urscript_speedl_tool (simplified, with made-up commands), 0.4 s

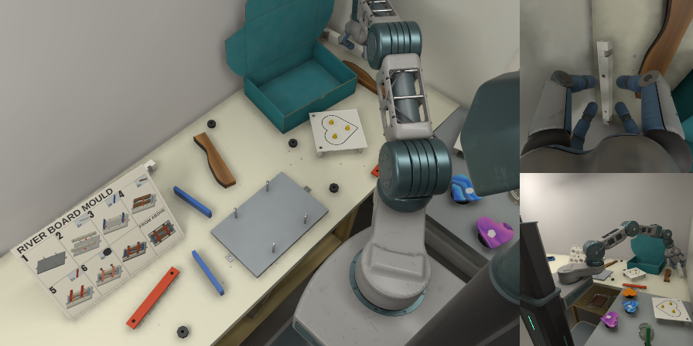R 313 977 1135, 16 91 37, -98 19 -3, 54, tips 0 -36 158, 36 0 157, 0 36 157, -36 0 157. Base. Camera 1049, -1 83 56, 100 1 0

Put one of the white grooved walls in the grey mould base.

speedl(in_tool([-0.008, -0.005, 0.092, 0.02, 0.00, -0.01]), a=5)
rq_move(182)
set_thumb([0.000, 0.018, -0.003])
set_index([-0.013, 0.000, 0.000])
set_middle([0.000, -0.013, 0.000])
set_ring([0.013, 0.000, 0.000])
set_base([0.000, 0.000, 0.000])
